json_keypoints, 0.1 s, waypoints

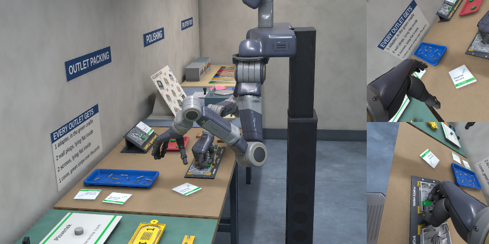R 276 66 17, -7 -8 -99, 50 86 -10, 6, tips 17 31 107, 18 61 109, 6 43 68, -10 41 60, -21 40 55. L 354 360 165, 0 0 -100, -87 50 0, 96, tips 15 12 123, 21 -106 124, 4 -106 125, -13 -107 122, -28 -104 102. Base. Camera -10 1887 756, 20 -94 -28, -98 -19 -4
{"right": {"points": [285.3, 74.9, 136.5, 269.8, 54.6, 18.6, 282.9, 77.0, 15.9], "thumb": [17.3, 31.0, 107.1], "index": [18.3, 60.7, 108.7], "middle": [6.2, 43.4, 68.3], "ring": [-10.2, 41.2, 59.9], "little": [-21.2, 40.2, 54.6]}, "left": {"points": [354.6, 360.4, 284.6, 304.1, 389.0, 164.6, 404.6, 331.1, 164.6], "thumb": [15.1, 12.1, 123.1], "index": [21.1, -105.7, 124.2], "middle": [4.0, -106.2, 125.3], "ring": [-12.5, -106.9, 121.6], "little": [-28.1, -104.4, 102.2]}, "base": [0.0, 0.0, 0.000]}

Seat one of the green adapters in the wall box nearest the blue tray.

{"right": {"points": [285.3, 75.4, 136.1, 269.5, 54.0, 18.3, 283.0, 77.1, 15.3], "thumb": [17.3, 29.5, 107.1], "index": [18.3, 61.2, 108.7], "middle": [6.2, 43.5, 68.2], "ring": [-10.5, 41.5, 59.8], "little": [-20.7, 40.2, 54.6]}, "left": {"points": [354.1, 360.1, 284.8, 304.0, 388.8, 164.6, 404.4, 330.7, 164.9]}, "base": [-0.5, 0.1, 0.000]}
